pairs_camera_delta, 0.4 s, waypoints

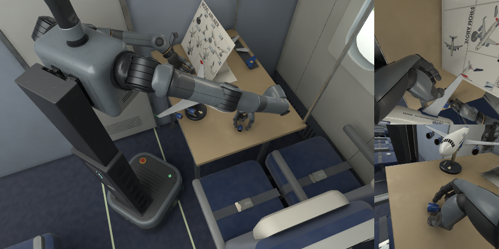R 268 7 1252, -10 85 51, -88 -32 35, 21, tips 17 20 124, 26 73 125, 6 43 74, -13 40 66. L 25 -279 1328, 83 52 -21, 3 -42 -91, 19, tips 17 -29 123, 25 -65 124, 6 -65 125, -13 -40 66. Base. Camera 1939, -6 -55 -84

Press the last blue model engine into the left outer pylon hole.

R: position x=-2 y=-1 z=-11 rotation rx=+27.5 ry=+5.4 rz=-4.7 grip=+1 thumb thumb_x=+0 thumb_y=-1 thumb_z=+0 index index_x=+0 index_y=+0 index_z=+0 middle middle_x=+0 middle_y=+0 middle_z=+0 ring ring_x=+0 ring_y=+0 ring_z=+0 | L: position x=+0 y=+0 z=-1 rotation rx=+0.1 ry=+0.0 rz=+0.0 grip=-1 thumb thumb_x=+0 thumb_y=+0 thumb_z=+0 index index_x=+0 index_y=+0 index_z=+0 middle middle_x=+0 middle_y=+1 middle_z=+0 ring ring_x=+0 ring_y=+0 ring_z=+0 | base forward=+0 left=+0 turn_left=+0.0
